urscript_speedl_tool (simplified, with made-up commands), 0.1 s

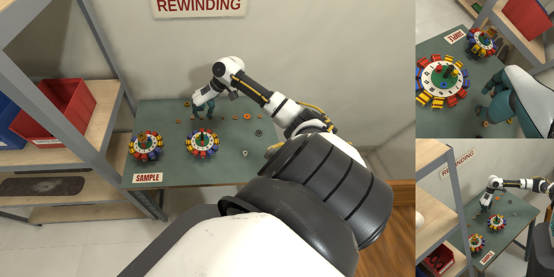R -19 583 515, 0 100 0, -98 0 -19, 12, tips 15 27 124, 15 66 125, 7 43 74, -10 40 66, -21 39 59. Base. Head -45 55. Camera 1528, 0 82 57, 100 0 0

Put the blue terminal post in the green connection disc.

speedl(in_tool([-0.176, -0.051, 0.065, 0.01, -0.03, 1.27]), a=5)
rq_move(223)
set_thumb([0.000, 0.000, 0.000])
set_index([0.000, 0.000, 0.000])
set_middle([0.000, 0.000, 0.000])
set_ring([0.000, 0.000, 0.000])
set_little([0.000, 0.000, 0.000])
set_base([0.000, 0.000, 0.00])
set_head([0.00, 0.00])
